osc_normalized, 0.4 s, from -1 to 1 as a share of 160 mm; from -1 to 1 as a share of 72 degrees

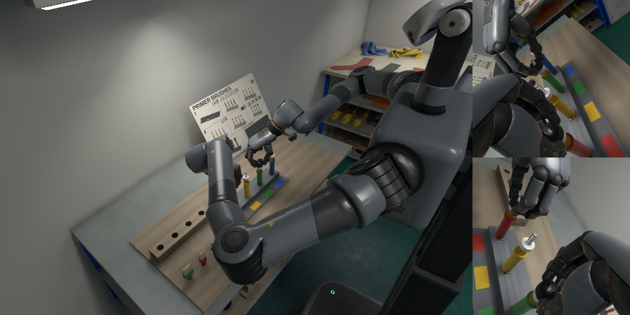R 498 -14 158, -1 0 -100, 78 62 -1, 19, tips 16 30 123, 25 66 124, 6 64 124, -14 42 56. L 513 145 154, 0 0 -100, -1 100 0, 19, tips 17 -30 123, 25 -65 124, 6 -66 124, -13 -42 57. Camera 37 711 875, 48 -61 -63, -81 -58 -6

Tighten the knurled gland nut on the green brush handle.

[0.011, -0.004, 0.009, 0.006, -0.007, -0.646, 0.88, -0.012, -0.080, 0.019, 0.006, 0.041, 0.006, 0.000, 0.028, 0.007, 0.000, 0.000, 0.000, -0.001, 0.005, 0.005, -0.002, -0.009, -0.578, 0.64, -0.006, 0.074, 0.017, 0.000, -0.041, 0.010, 0.000, -0.042, 0.012, -0.002, 0.001, -0.003]
